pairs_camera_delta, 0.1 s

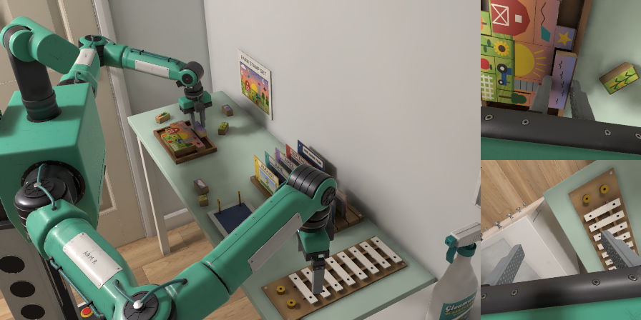R 144 222 1047, 6 82 57, -15 -55 82, 110. L -157 -130 1864, 7 82 57, 89 -31 34, 26. Base. Camera 1004, -6 -82 -57

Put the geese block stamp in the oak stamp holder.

R: position x=+0 y=+0 z=+0 | L: position x=-2 y=+8 z=+5 grip=-10 | base forward=+0 left=+0 turn_left=+0.0
